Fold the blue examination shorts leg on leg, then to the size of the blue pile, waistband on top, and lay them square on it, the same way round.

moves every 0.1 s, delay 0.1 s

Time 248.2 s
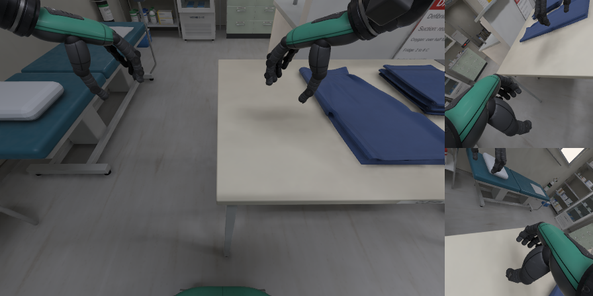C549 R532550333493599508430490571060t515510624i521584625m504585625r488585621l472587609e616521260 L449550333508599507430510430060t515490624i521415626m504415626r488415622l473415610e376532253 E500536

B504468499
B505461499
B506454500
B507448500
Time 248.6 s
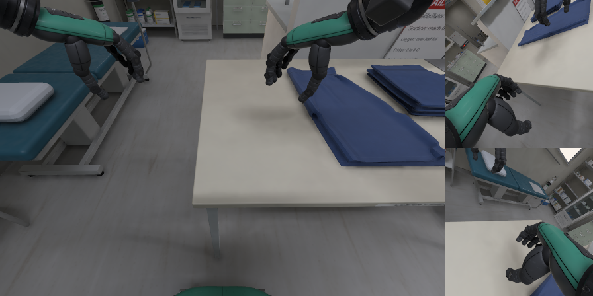C549 R531550333493599508430490571060t515510624i521584625m504585625r488585621l472587609e614521260 L449550333507599507429510430060t515490624i521415626m504415626r488415622l473415610e374532252 E500536

B508442500
B509437500
B509433500
B509430499
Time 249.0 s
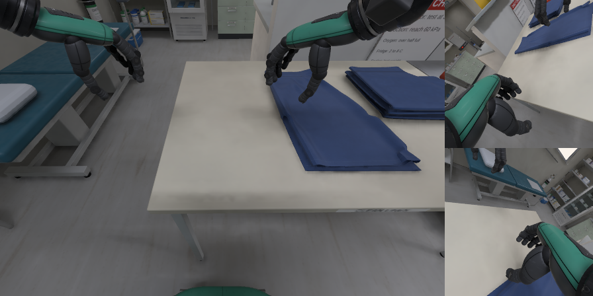C549 R531550333493599508430490571060t515510624i521584625m504585625r488585621l472587609e613521260 L449550333507599507429510430060t515490624i521415626m504415626r488415622l473415610e373532252 E500536

B510428500
B510427500
B510426500
B510426500
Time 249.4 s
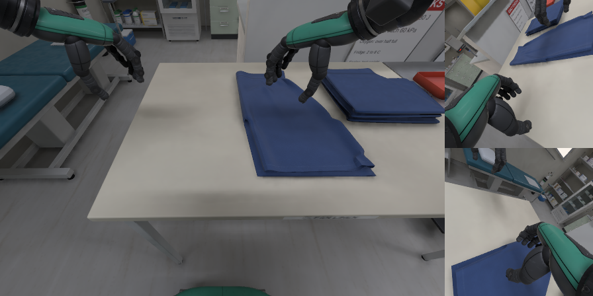C549 R531550333493599508430490571060t515510624i521584625m504585625r488585621l472587609e612521260 L449550333507599507429510430060t515490624i521415626m504415626r488415622l473415610e372532252 E500536

B510427500
B509430499
B509433499
B508436500
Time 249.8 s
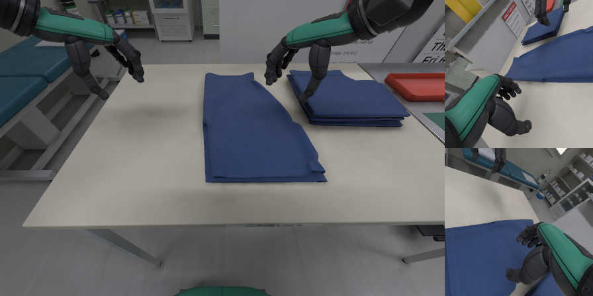C549 R531550333493599508430489571060t515510624i521584625m504585625r488585621l472587609e612521260 L449550333507600507429510430060t515490624i521415626m504415626r488415622l473415610e372532252 E500536

B508441500
B507446500
B507452500
B506458500
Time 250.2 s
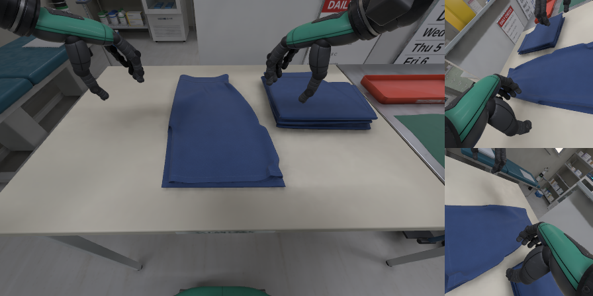C549 R531550333493599508430489571060t515510624i521584625m504585625r488585621l472587609e613521260 L449550333507600507429510430060t515490624i521415626m504415626r488415622l473415610e373532252 E500536

B505466500
B503473500
B502481500
B501489500
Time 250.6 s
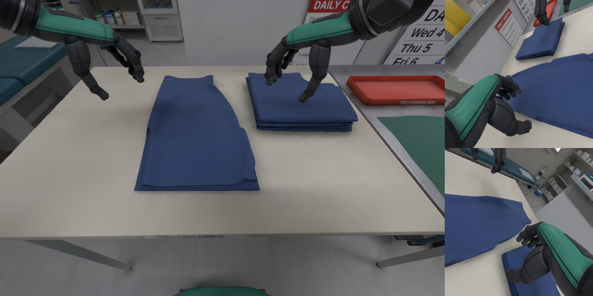C549 R531550333493599507430489571060t515510624i521584625m504585625r488585621l472587609e615521260 L449550333507600507429510430060t515490624i521415626m504415626r488415622l473415610e374532252 E500536

hold
hold
hold
hold
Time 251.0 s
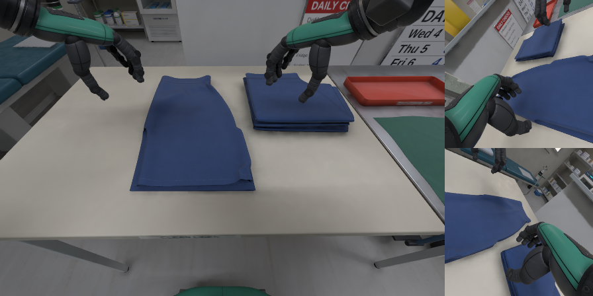C549 R531550333493599508430490571060t515510624i521584625m504585625r488585621l472587609e616521260 L449550333507599507429510430060t515490624i521415626m504415626r488415622l473415610e376532252 E500536

hold
hold
hold
hold
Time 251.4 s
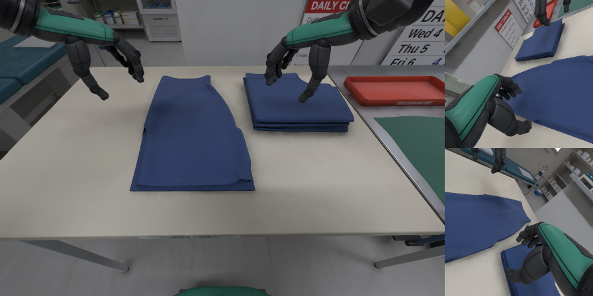C549 R531550333493599508430490571060t515510624i521584625m504585625r488585621l472587609e616521260 L449550333507599507429510430060t515490624i521415626m504415626r488415622l473415610e376532252 E500536

B503496500
B510489501
B519480501
B526472501
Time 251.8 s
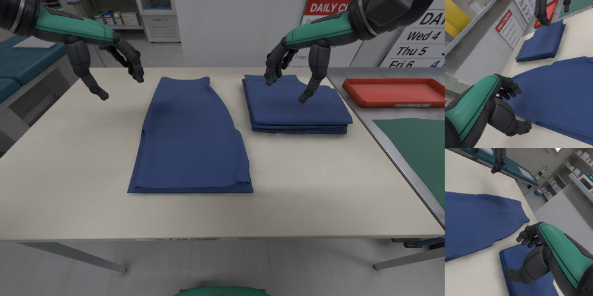C549 R531550333493599508430489571060t515510624i521584625m504585625r488585621l472587609e616521260 L449550333508599507430511430060t515490624i521415626m504415626r488415622l473415610e376532253 E500536

B531466502
B534463503
B535463502
B533465502
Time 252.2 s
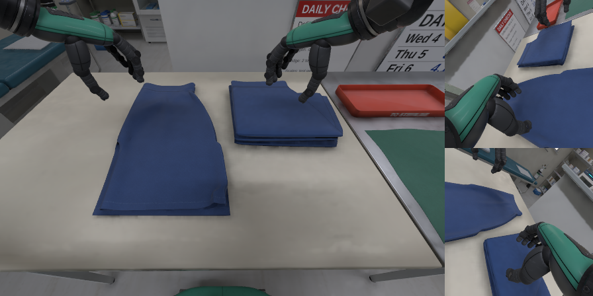C549 R531550333493599508430490571060t515510624i521584625m504585625r488585621l472587609e614521258 L449550333507600507429510430060t515490624i521415626m504415626r488415622l473415610e374532251 E500536

B529469502
B523475502
B515484501
hold
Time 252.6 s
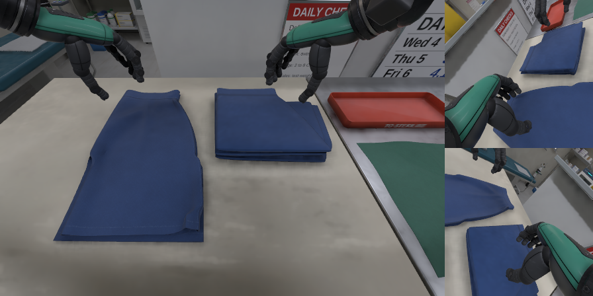C549 R531550333492599507430490571060t515510624i521584625m504585625r488585621l472587609e614521259 L449550333507600507429510430060t515490624i521415626m504415626r488415622l473415610e374532251 E500536

hold
hold
hold
hold
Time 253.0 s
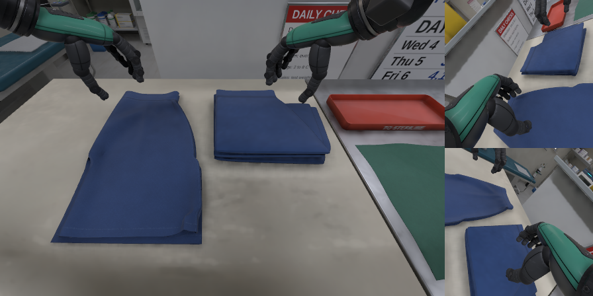C549 R531550333493599508430490571060t515510624i521584625m504585625r488585621l472587609e617521261 L449550333507599507430510430060t515490624i521415626m504415626r488415622l473415610e377532253 E500536

hold
hold
hold
hold
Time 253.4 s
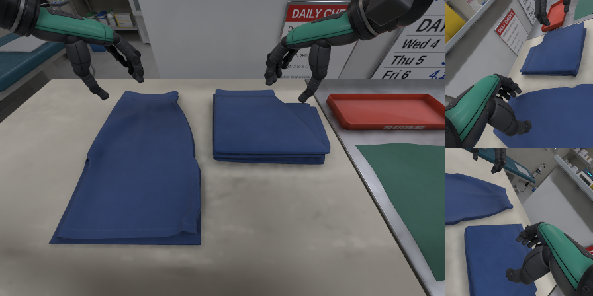C549 R531550333493599508430490571060t515510624i521584625m504585625r488585621l472587609e616521260 L449550333507599507429510430060t515490624i521415626m504415626r488415622l473415610e376532252 E500536

hold
R498500500500499500500 L500500500
R483503499500494500500 L497503499500502500500
R468506497500489500500 L493506499500505500500
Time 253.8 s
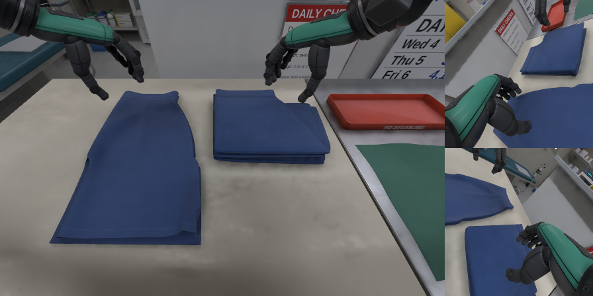C549 R530550333493599508429489570060t515510624i521584625m504585625r488585621l472587609e616521260 L449550333507599507429510430060t515490624i521415626m504415626r488415622l473415610e376532252 E500536

R460508497500487500500 L490509499500507500500
R460509497499487500500 L488511498500509500500
R462509497500487500500e480497523 L487513498500510500500
R465510497500487500500e480497521 L486514497500511500500
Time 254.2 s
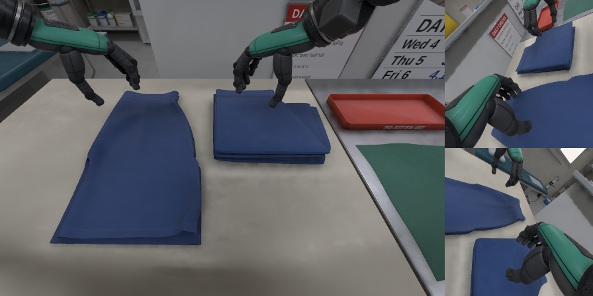C549 R514554332492600505417490555060t515510624i521584625m504585625r488585621l472587609e609520270 L445554332508599506422510438060t515490624i521415626m504415626r488415622l473415610e375533250 E500536

R467510497500488500500 L485515497500512501500
R468512497500488500500 L484516497500513501500
R470512498500489500500 L483516498500513500500
R472512498500489500500 L483517497499513500500
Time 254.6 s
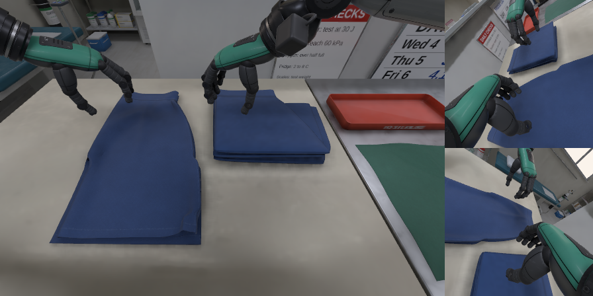C549 R501558331492600504409491540060t515510624i521584625m504585625r488585621l472587609e601520279 L439560331508600505412510453060t515490624i521415626m504415626r488415622l473415610e374535248 E500536

R474513497500489500500 L483518497499514501500
R475513497500489500500 L483517497500514501500
R478514498500490500500 L483517497500513501500
R479514498500490500500e482505511 L483516497500513501500
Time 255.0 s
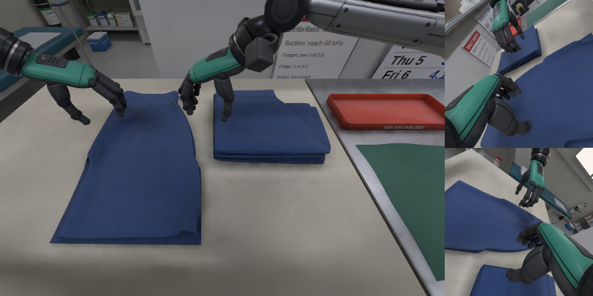C549 R490564330492600502404492525060t515510624i521584625m504585625r488585621l472587609e592524285 L431568330508600503405509472060t515490624i521415626m504415626r488415622l473415610e374536248 E500536

R480515498500491501500 L485516497500512501500
R481517498500491500500 L486515497500512500500
R483518498500491500500 L487513498500511500500
R485518498501491500500 L488512498500509501500
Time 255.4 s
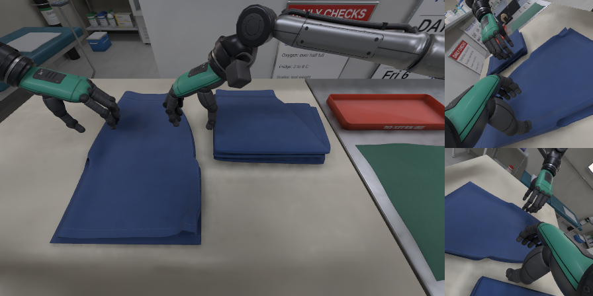C549 R481571329492600501401492512060t515510624i521584625m504585625r488585621l472587609e584527290 L425575329509600501401509489060t515490624i521415626m504415626r488415622l473415610e375538249 E500536

R486518498501492500500 L490510498500507501500
R488518498500493500500 L492508498500506501500
R493511499500495500500 L496504499500504500500
R498504500 L499501500
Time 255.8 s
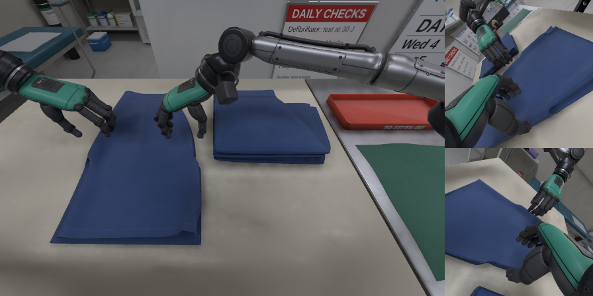C549 R476579328492600500400492500060t515510624i521584625m504585625r488585621l472587609e578532293 L421579328508600501400508499060t515490624i521415626m504415626r488415622l473415610e375539250 E500536

hold
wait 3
R500500500
L500500500
R501500500
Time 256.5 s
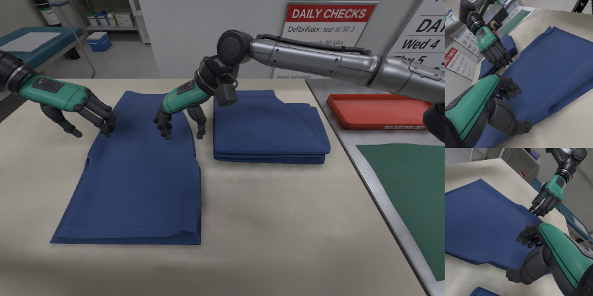C549 R476579329492600500400492499060t515510624i521584625m504585625r488585621l472587609e577533293 L421579328508600500400508500060t515490624i521415626m504415626r488415622l473415610e375539250 E500536

hold
R500500500
hold
R500501500 L500501500
R500504500 L500504500
R499507500 L500507500
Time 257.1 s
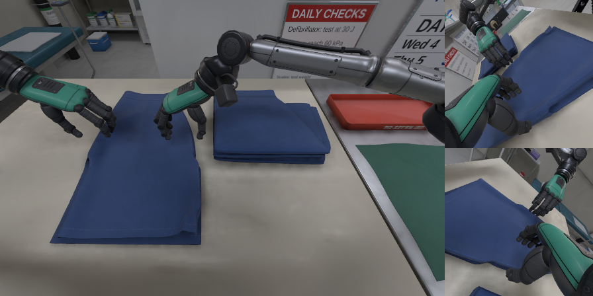C549 R476579329492600500400492499060t515510624i521584625m504585625r488585621l472587609e577533293 L421579328508600500400508500060t515490624i521415626m504415626r488415622l473415610e375540250 E500536

R499509499 L500509500
R499511499 L500511499
R499512500e499503500 L501512499
R498513500e499503500 L501513499
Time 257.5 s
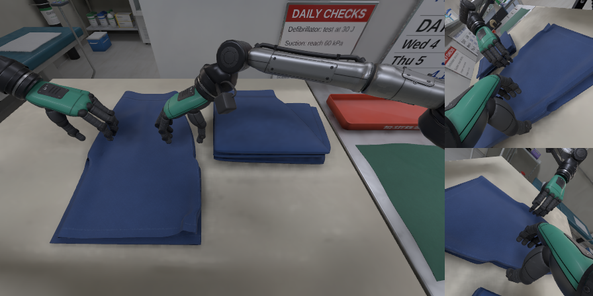C549 R475583328492600500400492499060t515510624i521584625m504585625r488585621l472587609e577535293 L421583328508600500400508500060t515490624i521415626m504415626r488415622l473415610e375540250 E500536

R498512500e499504500 L501513500
R499513499e499506500 L500513499
R499511499e499505500 L500511499
R499510499e499504500 L500509500
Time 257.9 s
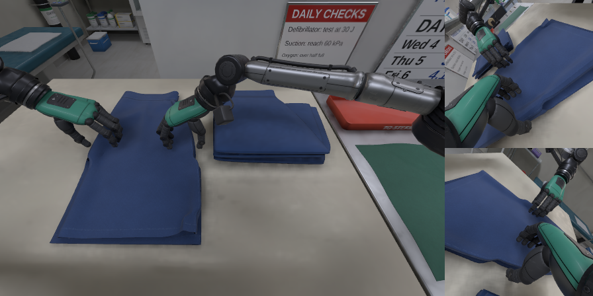C549 R475589329493600500400493499060t515510624i521584625m504585625r488585621l472587609e576537293 L421589328508600500400508500060t515490624i521415626m504415626r488415622l473415610e375542250 E500536

R499508499 L500508500
R499505500 L500506500
hold
hold
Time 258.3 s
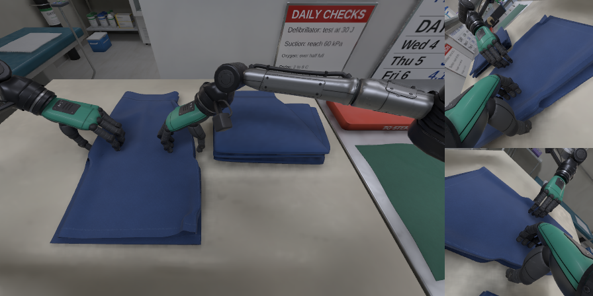C549 R474591329493600500400493500060t515509624i521584625m504585625r488585621l472587609e576538294 L421592329508600501400508500060t515490624i521415626m504415626r488415622l473415610e375542250 E500536

R499504500t500503500i500499500m500499500r500495500l500495500 L501502500499500500500t501498500i500501500m500501500r500505500l500500499
R498504500t501509500i500496500m500498500r500494500l500494500 Lt501491500i500504500m500503500r500506500l500504499
Rt501520498i500490499m500495499 L502502500t502480498i500510499m500505499
R498503500t502528496i500487499m500493499r500497500l500498500 L502502500t502473496i500513499m500507499r500503500l499503498
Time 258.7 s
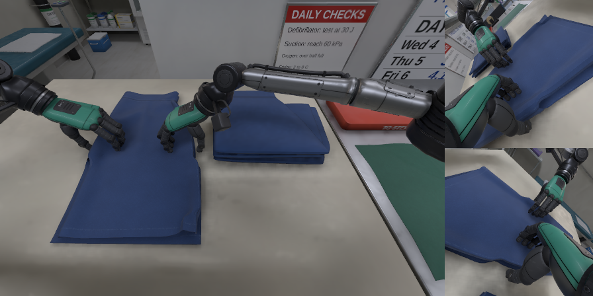C549 R474591329493600500400493500060t515508624i521583625m504584625r488581621l472582609e575538294 L421592329508600500400508500059t514490624i521416626m504416626r488418622l473417611e375542251 E500536

R498503500t503534492i500483497m500490498r500496500l500497500 L502501500t503464490i499520497m500512498r500505500l499504499
R498502500t499491502i500502501m500499501r500499500l500501500 L502500500t502476492m500511498r500506500l500505500
Rm500500501l500501500 L501500500t501493498i500508499m500506499r500504500l500503500
R499502500t498475505m500500502r500499500l500499500 L501501500t499515505i501498500m500500501
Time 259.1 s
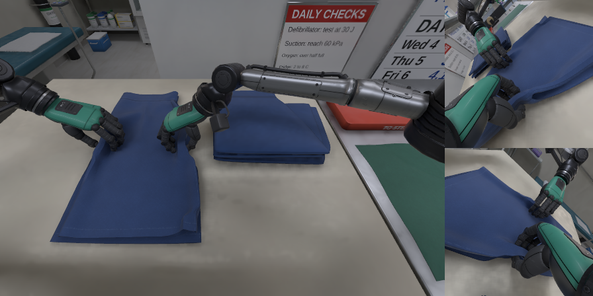C549 R473592329492600500400492499022t517537620i521571624m504576624r488577621l472579609e575538294 L423592328508600500400508500011t517455617i520432624m504427624r488424622l472422609e376542250 E500536

R499503500t499482501i500504500m500499501r500499500l500499500 Lt498528507i501490501m500495502r500497500l500497500
R499504500i500501500m500498500r500498500l500497500 L501501501t498523506i500494502m500499502r500501500l500501500
R500504500i500499500 L502500501t499515502i500492501m500497501r500499500l500499500
R500504500t500499501i500497500m500498500r500498500l500497500 L503500500t499505501i500497501m500499501r500501500l500501500
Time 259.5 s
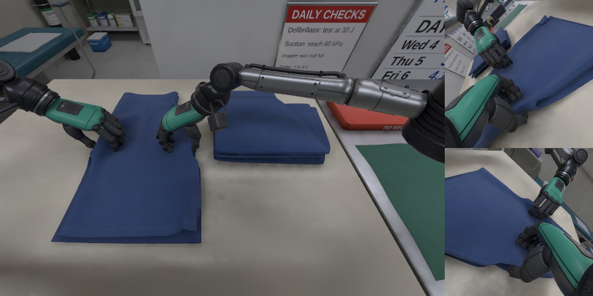C549 R472591329493600501400493499046t515516624i521578625m504576626r488577621l472579609e574538294 L423592328508600500400508500035t516476624i521427625m504426625r488424622l472422609e376543251 E500536

R499504501t501507500m500498500r500495500l500495500 L503501500t500504500i500497500
Rt502522496i500490498m500495499 Lt500500501i500501500m500501500r500502500l500502500
R499504500t503538489i500482496m500490497r500496500l500496500 L502501501t500493499i500503499m500502499r500506500l500506500
R498503500t504542484i499478494m500487496r500496500l500496500 L502501501t501483497i500508499m500504499
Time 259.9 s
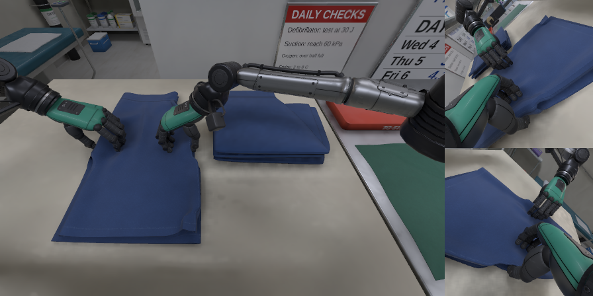C549 R472591329493600500400493500039t515520624i521574625m504574625r488572621l472574609e573538295 L424592328508600500400508500042t515482624i521425625m504426626r488425622l472423609e376543251 E500536

Rt503526490m500489498r500494500l500494500 L503502501t502471492i500514497m500507498
R498501500t501510496i500491498r500494500l500494500 L502501500t504465486i500519495m500510497r500502500l500502500
Rt500502500i500495499m500497500r500497500l500497500 L501500500t503476491m500509498r500503500l500503500
R498501500t499489505i501501501m500501501r500501500l500501500 L501500500t501491497i500509498m500507499r500505500l500505500
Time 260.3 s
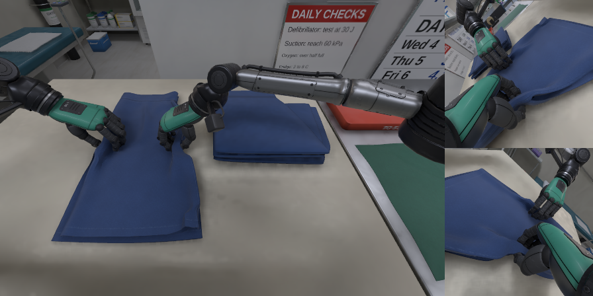C549 R471592329492600500400492499002t517546617i520563623m504564623r488567622l472568609e573538294 L425592328508600500400508500008t517457618i521436623m504432624r488431622l472429609e376543251 E500536

Rt498480507i500505502m500504502r500503500l500503500 Lt500499501i499506499m500504500r500505500l500505500
R499501500t498479506i500506502m500505502l500503500 L502500500t499503502i499504500m500503500r500505500l500505500
R499501500t498482504i500507502m500505502 Lt499505503i500503501m500502501r500504500l500504500
Rt499491501i501506501m500505501 Lt499506503i500501501l500503500
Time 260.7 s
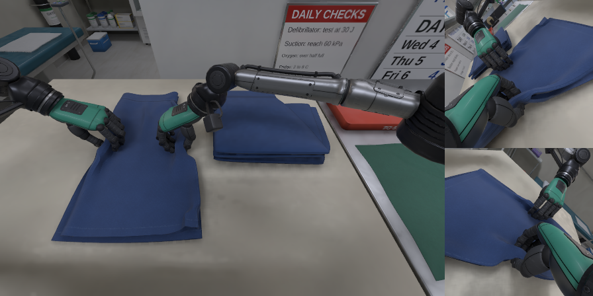C549 R470592329492600500400492500020t515530624i521564624m504566624r488568622l472570609e573539295 L425592328508600500400508500005t516456620i521437624m504436624r488436622l472434609e376543251 E500536

Ri501505501m500504501 Lt500506502r500503499l500503500
Lm500501500r500503499l500503500
Lt500503501
Lt500502501i500499500r500502500
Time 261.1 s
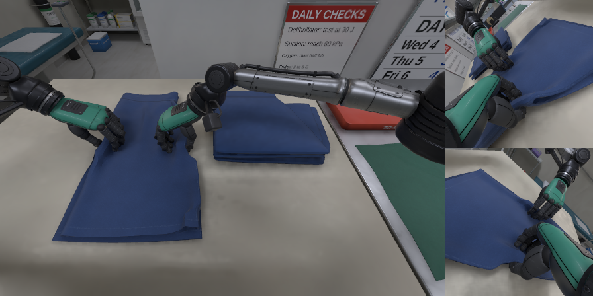C549 R470591329492600500400492500030t515524624i521569626m504570625r488569622l472570609e572538295 L425592328508600500400508500012t516464623i521439625m504437625r488440621l472439609e376543251 E500536

Lt500502501
Lt500502501
Rt500499500i500500501m501500500r500499500l500499500 Li500498501m500500501
Rt501506499i500497499m500499499r500496500l500496500 L500501500t500502501r500499500l500499500
R500502500t501516497i499492498m500496499r500495500l500495500 Lt500502500m500499500r500497500l500497500
R499502500t503527492i499486496m500493498 Lt500504500i500497500m500497500r500493500l500493500
R499502500500500500500t504534485i499481494m500490497 Lt500501500i500499500m500499500r500495500l500495500
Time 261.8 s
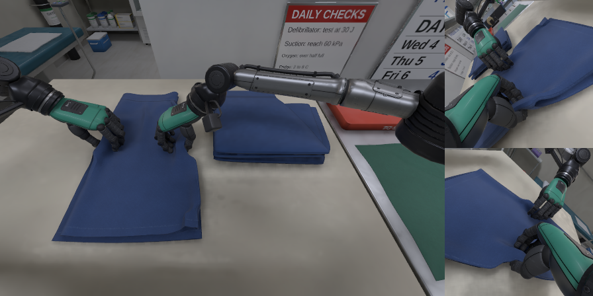C549 R470592329492600500400492500018t516533623i521565625m504567624r488565622l472566609e572539295 L425592328508600500400508500016t515469624i521438625m504437625r488440621l472438609e376543251 E500536

R499501500t503527486i500483494m500491497r500497500l500497500 L501501500t500501500i500498501m500499501
R499501500t502519491i500487495m500493498r500496500l500497500 Lt500499500r500501500l500501500
Rt502516493i499487496l500497500 Lt500495499i501500500r500504500l500504500
R499501500500500501500i499487496m500494499r500497500l501497500 Lt501488497i500504499m500502499r500505500l500505500
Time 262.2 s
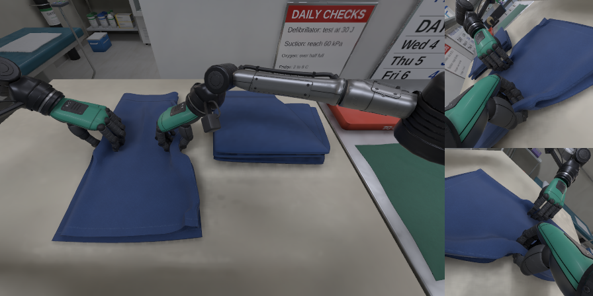C549 R469592329492600500400492500002t517544620i521560624m504562623r488561622l472563609e572539295 L426592328508600500400508500018t515470624i521438625m504436625r488436621l472434609e376543251 E500536

R498501500m500494499r500497500 L501501500t502481494i500508497m500504498
Rt501516493m500493498r500497500l500497500 Lt502478492i499510497m500506498
Rm501494498r500497500 Lt503475488i499513495m500507498r500501500l500501500
R498501500i499486495m501494498l500498500 Lt503476488i499514495m500507498r500501500l500501500
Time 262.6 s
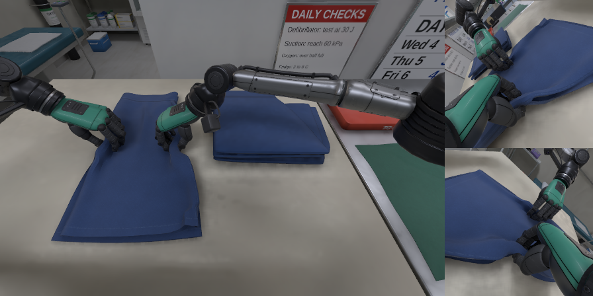C549 R469592329491600501400491500002t517543620i521560624m504561624r488559622l472560609e572539295 L426592328508600500400508500004t516459622i521441624m504439624r488441621l472439609e376543251 E500536

Rt502522489i499483494m501492497 Lt504472485i500517493m501509497r500502500l500502500
R498502500t502524488i499482493m500491497 Lt504471484i500518493
Rt503528484i499479491m500490496r500498499l500499500 L501500501t505470482i499519492m501510496r500502500l501502500
R498502499t503529484i499478491 Lt504469482m500511496r500502500l501502500
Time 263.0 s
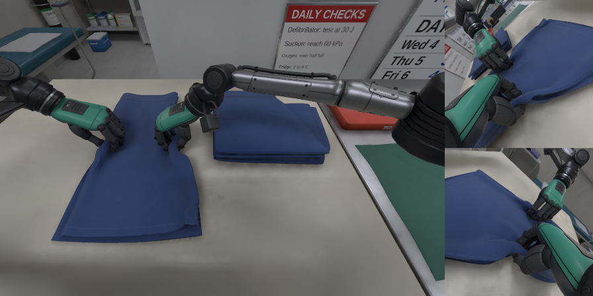C549 R468591329491600501400491500001t517544621i520560625m504560624r488558622l473559609e571539295 L426592328508600500400508500002t516457622i522441624m505440624r488442622l472441609e376543251 E500536

Rt504529483m501489496r500498500l500499500 Li498520492r500502500
R498502500i502477491r500498500l500499500 L500501500t505468481
R499502501499500500500t505530483r500498500l500498500 Li502521492m501511496r500502500l500501500
R499502501t505530482i503477490m500489495r500498500 L500501500i504521491l500501500
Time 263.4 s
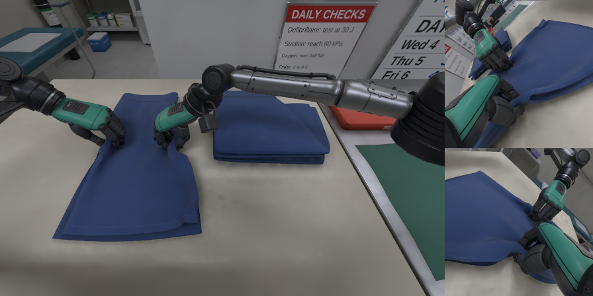C549 R468591329491600501400491500001t516544621i518560625m505559625r487556622l472557609e571539295 L426592328508600500400508500002t514457622i516441624m503441624r488444622l473442609e376543251 E500536

R499502500t504531482i500476490r500498500 Lt506467481i502522491r500502500l500502500
R499502500500500500500m500488495r500498500l500499500 Lt504466480m500512495
L500501500i490517492r500502500
Rt503532481i497476489r500498499l500499500 Lm500511495l500501500
